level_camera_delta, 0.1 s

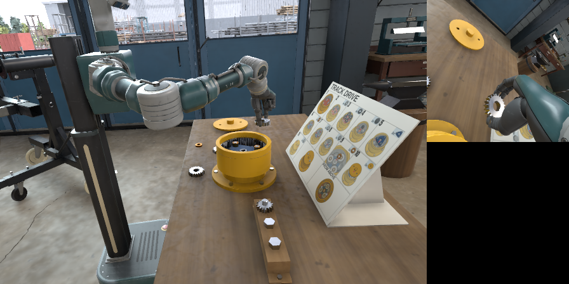R 158 311 888, 13 99 -5, 34 0 94, 46, tips 16 17 124, 24 78 125, 5 79 125, -10 41 57, -22 41 52. Base. Camera 453, -2 40 92, 100 6 0

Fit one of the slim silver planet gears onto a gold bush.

R484481451501482501485t500527494i499487498m501484496r500500500l500501499 B500500500
